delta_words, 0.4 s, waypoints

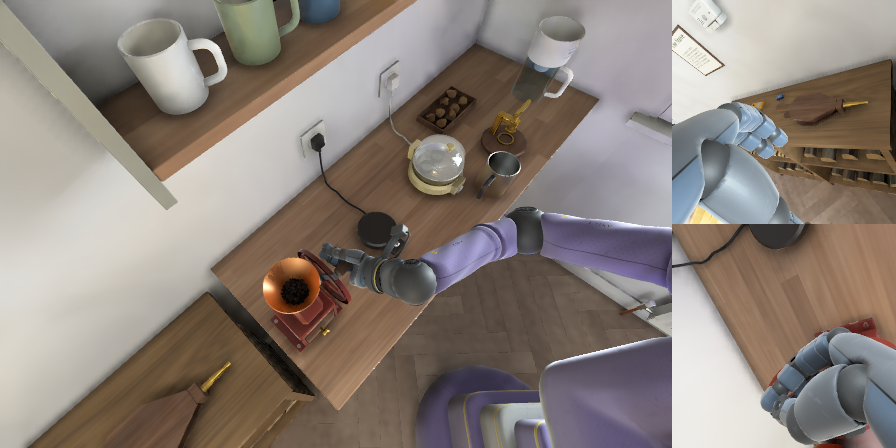R -51 620 275, -92 -1 40, 5 99 14, 0, tips 17 42 102, 26 41 106, 7 41 106. L 10 504 -110, 0 100 0, 100 0 2, 83, tips 17 11 104, 26 -92 107, 7 -92 107. Camera 857, -5 88 48, 100 5 0

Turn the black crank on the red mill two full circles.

R left 32 up 6 away 31 ccw 1 tipright 1t502519488i500483488m500491495 L right 0 tipaway 0
